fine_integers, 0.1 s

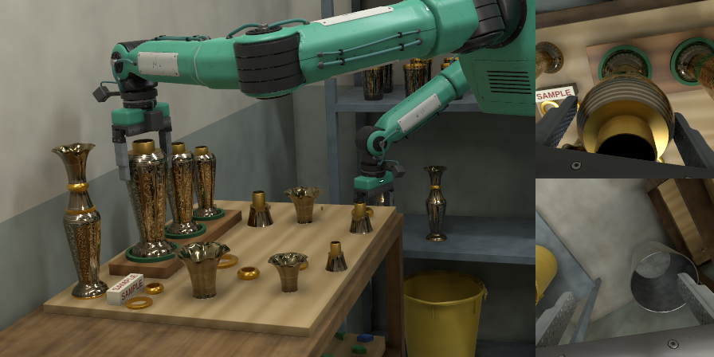R 561 -126 746, 0 0 -100, 0 100 0, 110. L 574 595 1037, 0 0 -100, 7 -100 0, 99. Base. Camera -692 1599 1394, 67 -71 -24, -74 -67 -6
56096,-12644,74622,-55,31408,26,11000,57439,59533,103664,-31381,-1061,-39,9933,0,0,0

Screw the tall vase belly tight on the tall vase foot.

56096,-12639,74612,-55,31411,32,11000,57516,59500,103713,-31324,-1606,-140,9933,3,-25,-2
